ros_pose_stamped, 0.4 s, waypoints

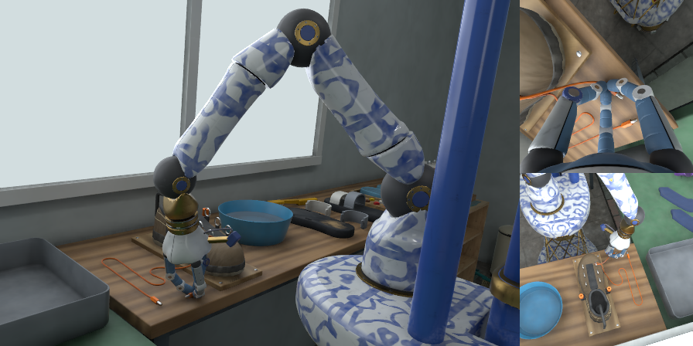R 364 246 16, 8 -29 -95, -24 92 -30, 1, tips 0 -7 147, 9 4 146, -8 4 146. Base. Camera -271 763 431, 67 -72 -20, -71 -69 9
pose: {position: {x: 0.3635, y: 0.2456, z: 0.0162}, orientation: {x: -0.125, y: 0.980, z: -0.153, w: 0.020}}
gripper: {position: 0.0014}
thumb: {thumb_x: 0.0000, thumb_y: -0.0067, thumb_z: 0.1467}
index: {index_x: 0.0095, index_y: 0.0041, index_z: 0.1461}
middle: {middle_x: -0.0082, middle_y: 0.0038, middle_z: 0.1465}
base: {forward: 0.0000, left: 0.0000, turn_left: 0.000}

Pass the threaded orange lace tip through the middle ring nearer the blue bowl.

pose: {position: {x: 0.3642, y: 0.2451, z: 0.0224}, orientation: {x: -0.126, y: 0.980, z: -0.155, w: 0.017}}
gripper: {position: 0.0000}
thumb: {thumb_x: 0.0000, thumb_y: -0.0011, thumb_z: 0.1438}
index: {index_x: 0.0024, index_y: 0.0009, index_z: 0.1428}
middle: {middle_x: 0.0007, middle_y: 0.0000, middle_z: 0.1426}
base: {forward: -0.0001, left: 0.0000, turn_left: 0.000}
